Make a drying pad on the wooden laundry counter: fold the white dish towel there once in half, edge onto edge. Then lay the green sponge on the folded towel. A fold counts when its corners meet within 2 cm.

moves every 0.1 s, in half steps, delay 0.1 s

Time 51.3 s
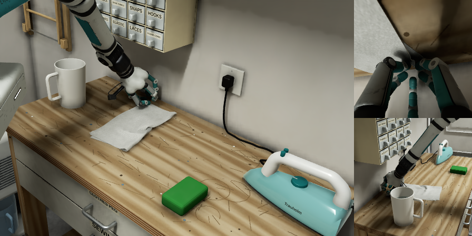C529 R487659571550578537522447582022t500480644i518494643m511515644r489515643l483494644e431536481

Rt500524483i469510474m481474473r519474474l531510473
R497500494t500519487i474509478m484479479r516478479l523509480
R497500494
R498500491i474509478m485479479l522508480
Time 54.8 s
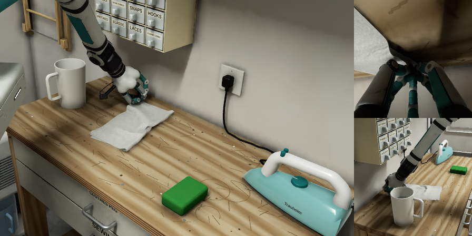C529 R480659571550578537522447582003t500488641i509496640m505506639r495508640l497498637e428534482

R498492504t500489504i512497505m508512506r492510506l482495509
R497494506t500488504i514496505m509513506r492511506l480495509
R497496506t500489504i514495505m507510505
R497498503t500496502i506498503
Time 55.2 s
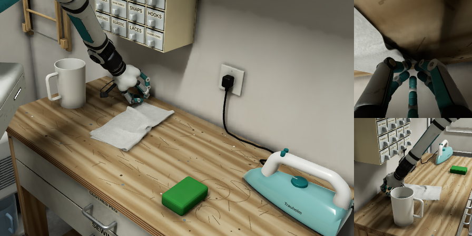C529 R480657573550578537522447582026t500477646i520494645m512516645r488516646l482494645e427534482

R499498499i501499501l497499501
Rt500501499
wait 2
R500498506
R498500513
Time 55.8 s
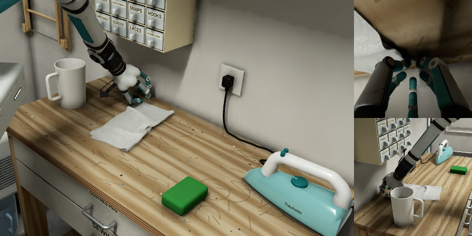C529 R480658574550578537522447582031t500476646i523492647m514519647r486519647l477493647e427535482

R498500515
R498500513
R496492504
R493484493t500498500i502500499m502502500r498502500l498499500
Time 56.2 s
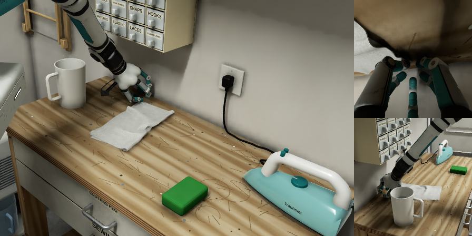C529 R480658577550578537522447582031t500476646i523492647m514519647r486519647l477493647e427538483

R488472475t500495500i505499499m504505500r496505500l495498500
R481466458t500492500i508498500m505507500r495507500l492497500
R473464443t500490500i510497500m506509500r494509500l490497500
R468468432496498501500t500491500i509497500m506508500r494508500l491497500
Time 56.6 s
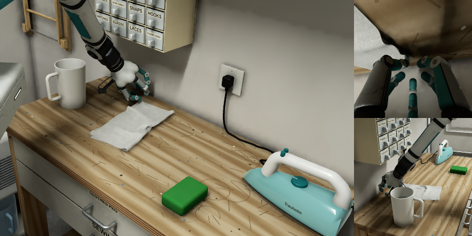C529 R477653573550578537522447582041t500471646i527491646m517523647r483523647l473491646e426530481

R463468420487492504500m504505500
R458470409480488505500r498503500
R457478404476486506500
R456486407474486507500
